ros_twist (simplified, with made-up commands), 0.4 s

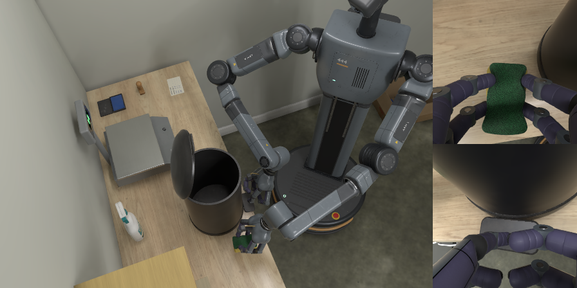R 574 -232 942, 52 -26 -81, -67 -71 -20, 0, tips 1 2 175, 22 13 130, -22 13 130, -22 -13 130. L 784 -164 1021, 28 -39 -88, -81 -58 0, 34, tips 22 31 176, 22 -22 175, -22 -28 176, -22 29 176. Camera 1242 68 2593, -45 -29 -84, -44 90 -8

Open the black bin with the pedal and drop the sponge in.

right_twist: {linear: {x: 0.001, y: 0.000, z: 0.000}, angular: {x: 0.00, y: 0.00, z: 0.00}}
right_gripper: {position: 0.000}
right_thumb: {thumb_x: 0.000, thumb_y: 0.011, thumb_z: -0.005}
right_index: {index_x: 0.000, index_y: 0.000, index_z: 0.000}
right_middle: {middle_x: 0.000, middle_y: 0.000, middle_z: 0.000}
right_ring: {ring_x: 0.000, ring_y: 0.000, ring_z: 0.000}
left_twist: {linear: {x: 0.005, y: 0.014, z: 0.094}, angular: {x: -0.02, y: -0.01, z: 0.00}}
left_gripper: {position: 0.023}
left_thumb: {thumb_x: 0.000, thumb_y: 0.005, thumb_z: -0.001}
left_index: {index_x: 0.000, index_y: -0.009, index_z: 0.002}
left_middle: {middle_x: 0.000, middle_y: -0.008, middle_z: 0.002}
left_ring: {ring_x: 0.000, ring_y: 0.006, ring_z: 0.002}
